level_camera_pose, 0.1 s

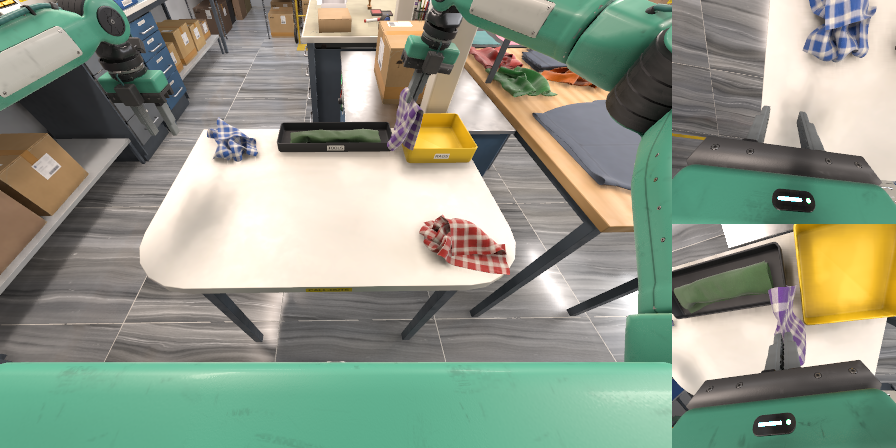R 194 299 641, -16 99 6, 99 15 2, 3. L -414 327 541, 0 100 0, 100 0 0, 41. Base. Head 0 52. Camera 488, 0 79 61, 100 0 0
R549575410484599506599515502003 L397582385500600500600500500041 B500500500 E500500

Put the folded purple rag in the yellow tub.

R554576416484598507599516501000
